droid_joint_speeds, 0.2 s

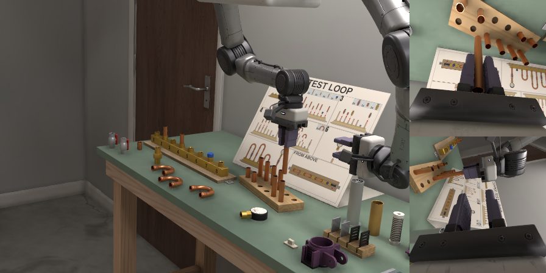R joints -30 53 -33 94 146 -67 -55, 104 -245 233, 0 100 -1, 0 1 100, 27. L joints 26 17 -100 111 22 -90 103, 148 -11 183, 1 -1 -100, -4 100 -1, 14. Torso joints 721. Base. Camera -902 -1077 586, 56 79 -26, 82 -57 5

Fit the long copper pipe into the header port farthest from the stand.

[0.00, 0.00, 0.00, 0.00, 0.00, 0.00, 0.00, 0.72, 0.04, 0.37, -0.04, 0.62, -0.04, -0.22, 0.11, 1.00, 0.000, 0.000, 0.000, 0.00]
